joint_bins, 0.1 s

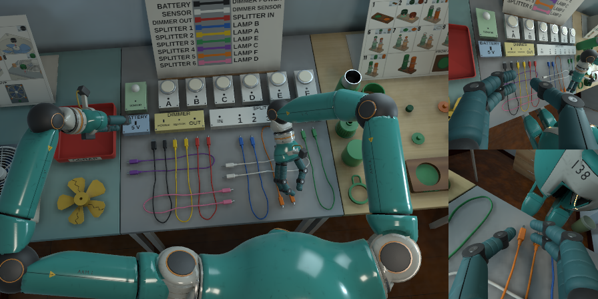R joints 126 35 -125 87 -25 88 100, 331 -99 44, -82 -14 -55, -38 85 36, 21, tips 0 -20 145, 12 18 147, -12 18 147. L joints 88 114 -49 103 -47 71 -79, 480 366 277, 32 -47 -82, -16 -88 44, 21, tips 0 19 145, 12 -18 147, -12 -18 147. Torso joints 391. Base. Camera -16 144 1270, 37 -4 -93, -9 -100 0

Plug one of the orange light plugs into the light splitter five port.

126 127 128 127 127 126 128 43 128 128 128 128 128 128 128 128 128 128 128 128 128 128 128 128 43 128 128 128 128 128 128 128 128 128 128 128 128 128
